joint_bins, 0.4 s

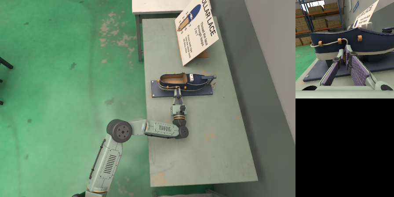R joints -30 104 124 89 -19 -92 66, 952 104 82, 73 68 0, 67 -72 -15, 5. Torso joints 604. Base. Camera 532 -35 1024, 27 24 -93, 67 -74 0

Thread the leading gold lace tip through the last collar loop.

127 127 125 130 127 126 125 0 128 128 128 128
